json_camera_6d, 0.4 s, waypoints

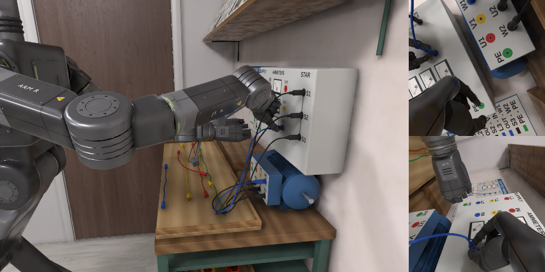R 198 -29 715, 65 61 46, -12 -51 85, 0, tips 16 34 124, 17 55 125, 6 44 69, -10 41 61, -21 39 54. L 140 -7 893, 60 -6 80, -80 -5 60, 10, tips 15 -30 124, 15 -65 126, 6 -44 74, -10 -40 66, -21 -39 60. Base. Camera 418, -1 -96 -28
{"right": {"position": [0.198, -0.029, 0.715], "rotation": [-0.753, 0.604, 0.261, -0.115, -0.512, 0.851], "gripper": 0.000, "thumb": [0.016, 0.034, 0.124], "index": [0.017, 0.055, 0.125], "middle": [0.006, 0.044, 0.069], "ring": [-0.010, 0.041, 0.061], "little": [-0.021, 0.039, 0.054]}, "left": {"position": [0.140, -0.007, 0.893], "rotation": [-0.007, 0.997, 0.081, -0.800, -0.054, 0.598], "gripper": 0.010, "thumb": [0.015, -0.030, 0.124], "index": [0.015, -0.065, 0.126], "middle": [0.006, -0.044, 0.074], "ring": [-0.010, -0.040, 0.066], "little": [-0.021, -0.039, 0.060]}, "base": [0.000, 0.000, 0.000]}

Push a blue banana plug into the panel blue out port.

{"right": {"position": [0.215, -0.029, 0.711], "rotation": [-0.751, 0.605, 0.265, -0.111, -0.512, 0.852], "gripper": 0.000, "thumb": [0.021, 0.070, 0.106], "index": [0.024, 0.021, 0.104], "middle": [0.006, 0.044, 0.064], "ring": [-0.010, 0.042, 0.057], "little": [-0.021, 0.040, 0.052]}, "left": {"position": [0.140, -0.007, 0.894], "rotation": [-0.009, 0.997, 0.080, -0.800, -0.055, 0.598], "gripper": 0.009, "thumb": [0.015, -0.030, 0.124], "index": [0.015, -0.064, 0.126], "middle": [0.006, -0.043, 0.073], "ring": [-0.010, -0.040, 0.066], "little": [-0.021, -0.039, 0.060]}, "base": [0.000, 0.000, 0.000]}
